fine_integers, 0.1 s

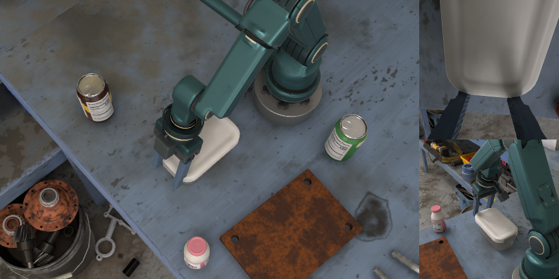R 295 -140 1179, 25 -9 -96, 37 93 0, 46. Camera 572 45 2037, -40 -15 -91, -42 91 3
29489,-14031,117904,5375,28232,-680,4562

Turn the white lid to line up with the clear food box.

29504,-14035,117906,5392,28315,-650,6462
